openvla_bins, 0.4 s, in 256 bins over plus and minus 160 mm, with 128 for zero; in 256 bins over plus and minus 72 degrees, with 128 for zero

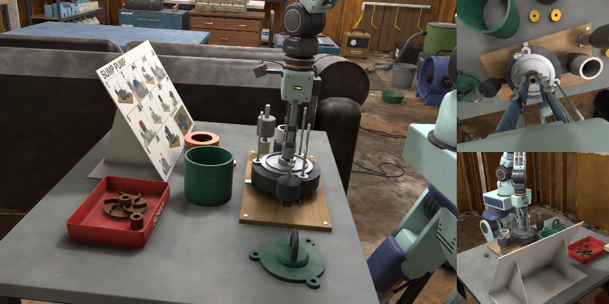R 137 -11 983, -5 91 41, 9 -40 91, 24. Base. Camera 481, 5 -91 -40

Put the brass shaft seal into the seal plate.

128 132 130 128 128 128 26 128 128 128
